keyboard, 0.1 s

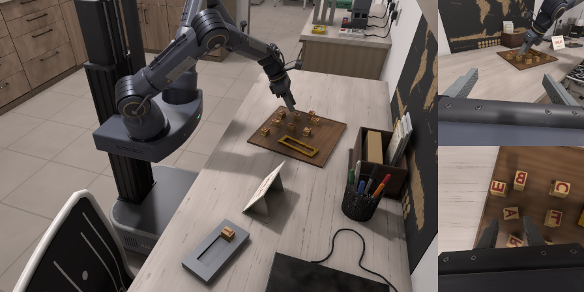R 279 635 1106, 48 87 -12, -24 0 -97, 42. L 172 563 1477, 44 7 -89, -90 5 -44, 110. Base. Camera 1450, -1 60 80, 100 1 0

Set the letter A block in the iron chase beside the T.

R> d4 f8 s1
